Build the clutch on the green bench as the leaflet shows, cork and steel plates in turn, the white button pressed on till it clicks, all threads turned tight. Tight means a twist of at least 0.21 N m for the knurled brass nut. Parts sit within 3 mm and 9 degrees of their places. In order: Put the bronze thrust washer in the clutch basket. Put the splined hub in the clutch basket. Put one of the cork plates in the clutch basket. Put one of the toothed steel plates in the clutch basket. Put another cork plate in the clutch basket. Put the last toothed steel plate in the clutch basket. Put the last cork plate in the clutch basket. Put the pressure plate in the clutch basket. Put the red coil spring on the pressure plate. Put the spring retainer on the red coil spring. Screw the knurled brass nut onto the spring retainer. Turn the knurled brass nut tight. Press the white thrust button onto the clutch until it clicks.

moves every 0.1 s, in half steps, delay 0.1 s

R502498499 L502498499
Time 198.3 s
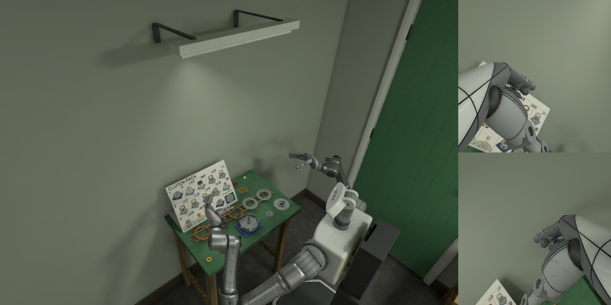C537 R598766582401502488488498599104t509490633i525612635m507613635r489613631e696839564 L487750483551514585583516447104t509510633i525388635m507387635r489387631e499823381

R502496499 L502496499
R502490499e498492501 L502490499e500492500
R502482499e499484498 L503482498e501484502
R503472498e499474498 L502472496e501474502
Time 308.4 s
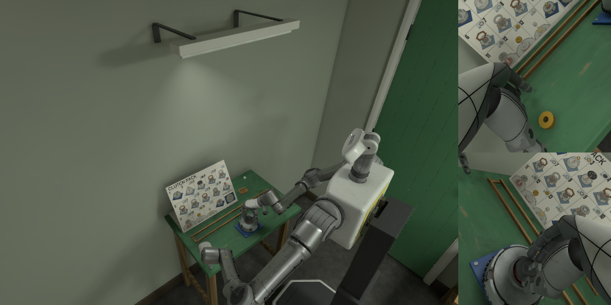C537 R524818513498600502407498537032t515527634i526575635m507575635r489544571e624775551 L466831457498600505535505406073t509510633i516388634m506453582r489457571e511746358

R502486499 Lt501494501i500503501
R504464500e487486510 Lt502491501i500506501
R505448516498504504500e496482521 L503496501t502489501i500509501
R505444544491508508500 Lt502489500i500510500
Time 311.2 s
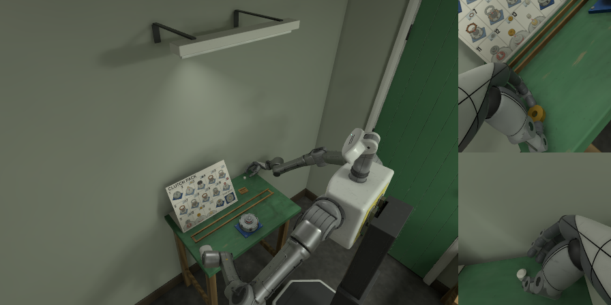C537 R531832625428560464456501590032t515527634i526575635m507575635r489544571e638755576 L466839457498600505535505406014t516473621i518431623m507453576r489456568e512751361

L502436499t500495499m500500497r500500497
L503408501t500495499m500500497r500499497
L513398511
L531400528t500495499m500499498r500499498
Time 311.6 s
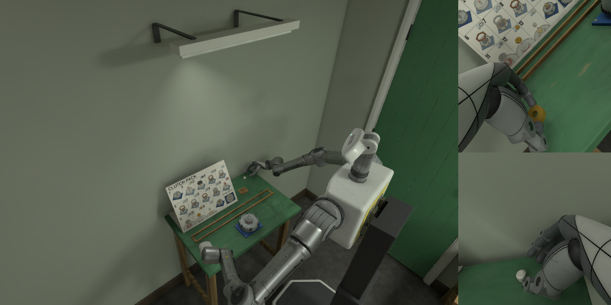C537 R531832625429560464456501590032t515527634i526575635m507575635r489544571e638755576 L466828457498600505535506406014t516473622i518431623m507453572r489456564e511745357

L550422547
L566454563
L577482572
L583494578
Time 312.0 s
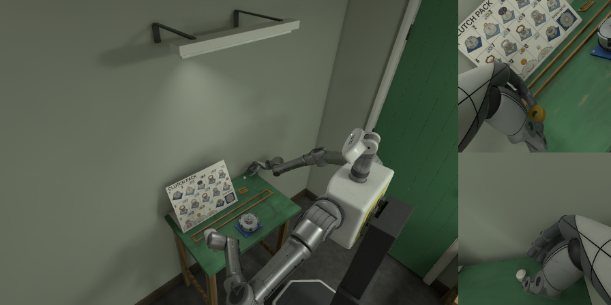C537 R531832625429560464456501590032t515527634i526575635m507575635r489544571e638755576 L475813465498600505535506406015t516473622i518431623m507452570r489455562e510742357

L583498578
L583500578
L582500577
L582500577
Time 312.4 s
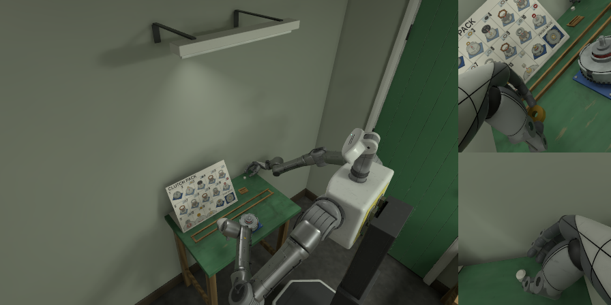C537 R531832625429560464456501590032t515527634i526575635m507575635r489544571e638755576 L490812480498600505535505406015t516473622i518431623m507452570r489455562e512758368

R502496496 L582500577
L583500578
L581500575
L579500571
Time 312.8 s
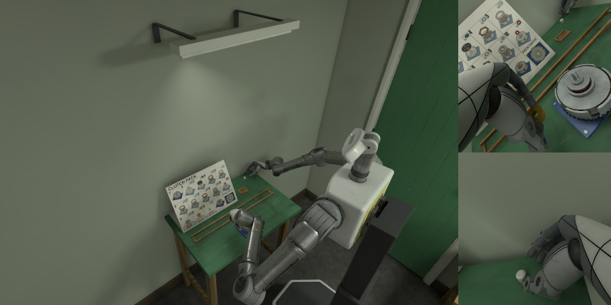C537 R531832626429560464456501590032t515527634i526575635m507575635r489544571e638755576 L509813498498600505535505406015t516473622i518431623m507452570r489455562e516772384

L569500563
L554500549
L532498530e506510541
L516498511
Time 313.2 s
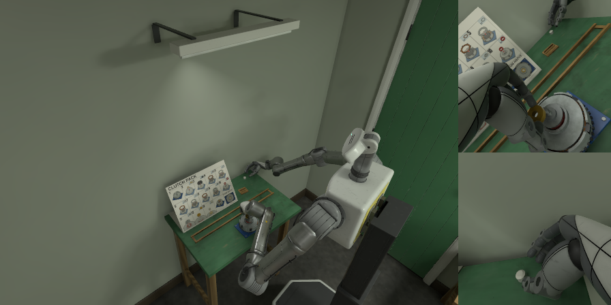C537 R531832626429560464456501590032t515527634i526575635m507575635r489544571e638755576 L523813512498600505535505406015t516473622i518431623m507452570r489455562e522781399

hold
hold
hold
hold
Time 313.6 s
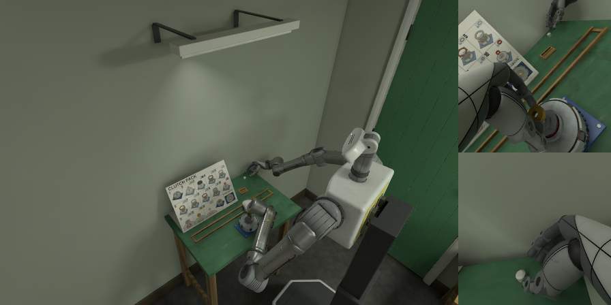C537 R531832626429560464456501590032t515527634i526575635m507575635r489544571e637755576 L524813513498600505535505406015t516473622i518431623m507452570r489455562e522781401

L499506498495500499500
L496514498489500497500
L497520499
L499520498496504500500
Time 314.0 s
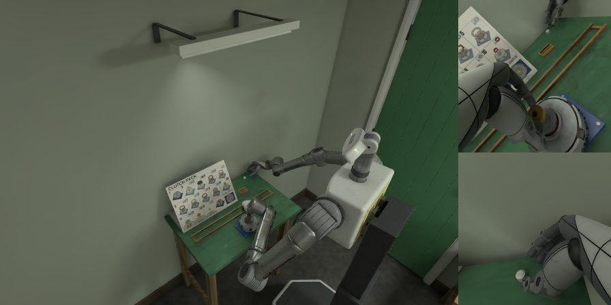C537 R531832626429560464456501590032t515527634i526575635m507575635r489544571e637755576 L524814513499600503535503406015t516473622i518431623m507452570r489455562e521781402

L502512496498520501500
L503504498500542500500
L502500499500570500500
L501498497501590497500
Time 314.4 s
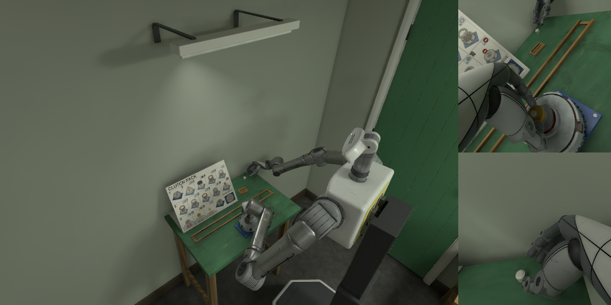C537 R531832626429560464456501590032t515527634i526575635m507575635r489544571e637755576 L524818513499600499521500402015t516472622i518431624m507452570r489455562e517777402

L501498497501600497500
L501498497501600497500
L500496496501602497500e423388570
L500496496499602498500
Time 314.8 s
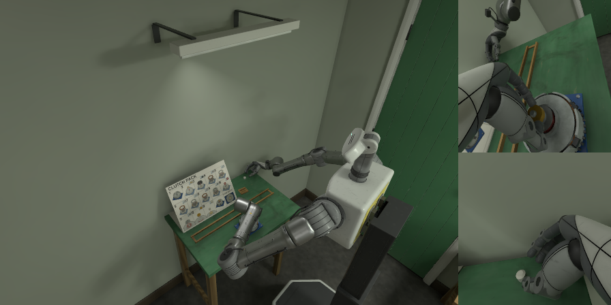C537 R531832626429560464456501590032t515527634i526575635m507575635r489544571e637755576 L525818513498600500455499411015t516472622i518431623m507452570r489455562e497756406

L501496497499600498500
L499496498498602497500
L501496497498602497500
L502496499499600498500
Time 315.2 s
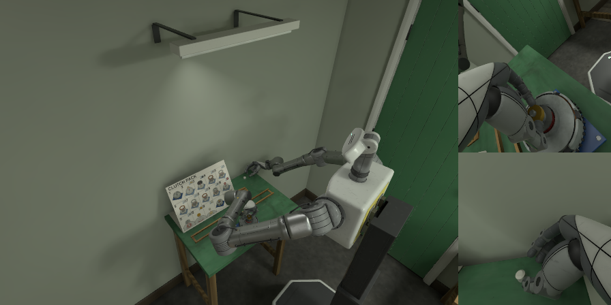C537 R531832626429560464456501590032t515527634i526575635m507575635r489544571e638755576 L524818513498600501407499463014t516471622i518430624m507452570r489455562e490742423

L502496499497584499500
L502496499497560499500
L502496499497534499500
hold
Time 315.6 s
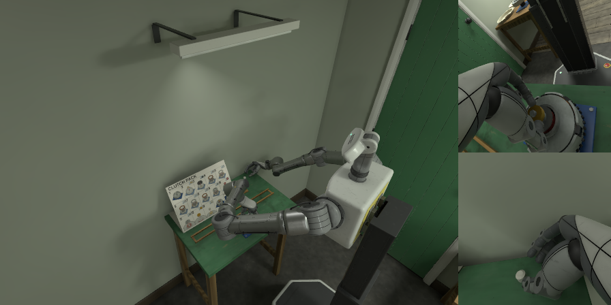C537 R530832626429560464456501590032t515527634i526575635m507575635r489544571e638755576 L524818512500600501401499516014t516471622i518430624m507452570r489455562e492740438

hold
L496496500t500497499i500504499m500500499r500499500
L489496502t500499500i500501500m500500499
L486496504t500501500i500500499m500500501r500501500
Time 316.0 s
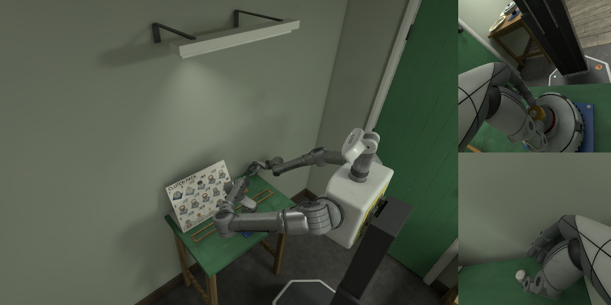C537 R531832626429560464456501590032t515527634i526575635m507575635r489544571e638755576 L524818512500600501403500526014t516472622i518430624m507452570r489455562e493740441

L484496505m500500501r500501500
L483496503t500503500i501503499
L480496503
L473496498t499504500i500505498
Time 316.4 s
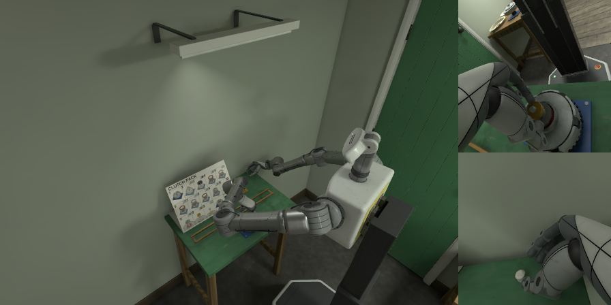C537 R531832626428560464456501590032t515527634i526575635m507575635r489544571e638755576 L522818513500600500403500526019t516472622i517421626m507452571r489455562e493740441

L464498491t499507500i500503497m500501503r500500503
L463500490t498509502i499503496m500501506r500501506
L465500489498496501500t498510506i500505500m500500506r500501506
L467500488498484501500t498510507i500505505m500500505r500501505
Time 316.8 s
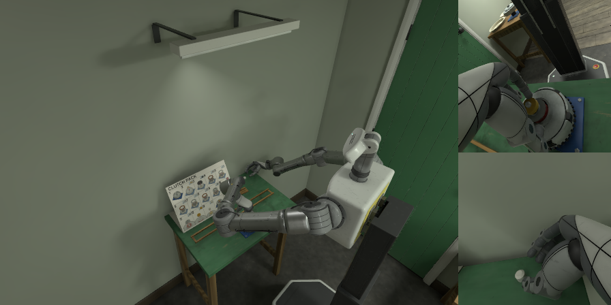C537 R531832626428560464456501590032t515527634i526575635m507575635r489544571e638755576 L518817513500600500403500526031t515478622i516409625m507453572r489456564e492739440

L467502488501468502500t498508505i500509507m500500504r500500503
L460504485501460502500t499503501i500513505r500500502
L457502491501458502500t500502500i499514502
L470500509500458500500t500499499i499505500
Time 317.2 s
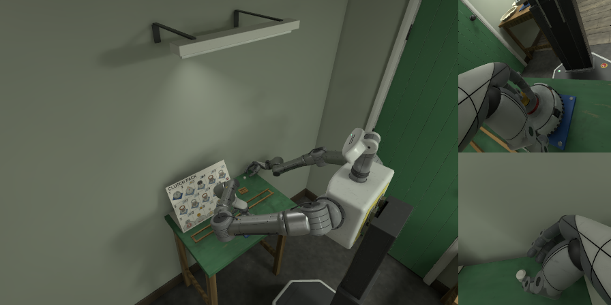C537 R530832625429560464456501590032t515527634i526575635m507575635r489544571e637755576 L511817509500600500400500509041t512489630i517411631m507453580r489457571e490739434

L491498524501458502500t500499500i500497499e499500494
L519498519501460502500i500494499
L539496507501462502500
L541500498500476500500
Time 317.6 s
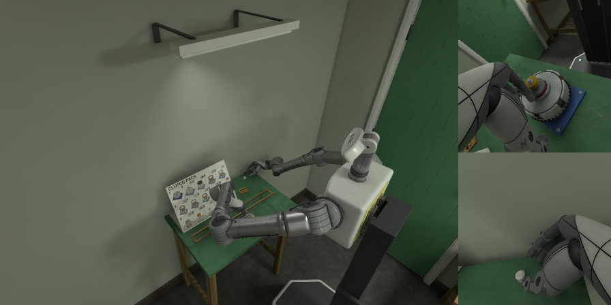C537 R531832626429560464456501590032t515527634i526575635m507575635r489544571e638755576 L508817513500600500402500479039t513488629i516413631m507453580r489457571e489739429

L536498497
L534502494502500499500i500495500
L530502488i501494500
L529500478500502500500i502493500
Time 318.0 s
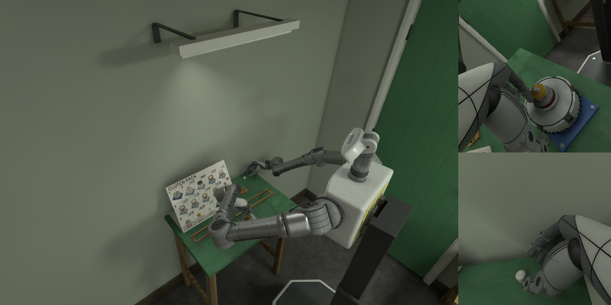C537 R530832626429560464456501590032t515527634i526575635m507575635r489544571e638755576 L514817514500600500405500468038t513488629i515415630m507453580r489457571e489740426

L523498472
L511498472i503501500
L499500472i502504500
L491502477i501506500
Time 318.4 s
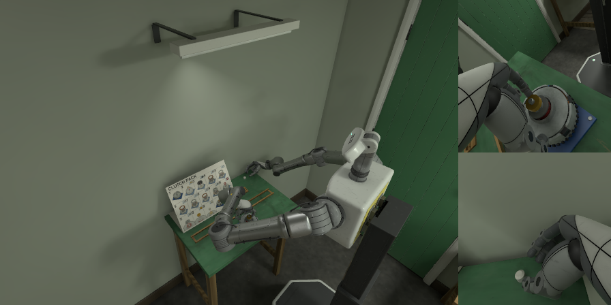C537 R531832626428560464456501590032t515527634i526575635m507575635r489544571e638755576 L519817510499600500405499468043t513488629i516404630m507453580r489457571e489740422

L487502480500498500500i501508501
L485500476500484500500i501510501
L482500471500470500500i500512500
L474500465500462500500i499513500e495488442
